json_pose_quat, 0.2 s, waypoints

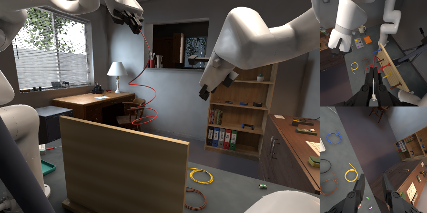R 484 -108 1222, 59 40 -70, 81 -29 51, 38. L 311 86 1421, -20 -70 -69, -96 28 0, 1. Camera -127 -282 1299, 83 51 -23, 53 -85 3
{"right": {"position": [0.484, -0.108, 1.222], "rotation": [0.037, 0.706, 0.593, 0.384], "gripper": 0.038}, "left": {"position": [0.311, 0.086, 1.421], "rotation": [0.314, 0.553, -0.734, 0.237], "gripper": 0.001}}

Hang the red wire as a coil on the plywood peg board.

{"right": {"rotation": [0.038, 0.707, 0.593, 0.383]}, "left": {"position": [0.277, 0.081, 1.429], "rotation": [0.315, 0.545, -0.742, 0.230], "gripper": 0.000}}
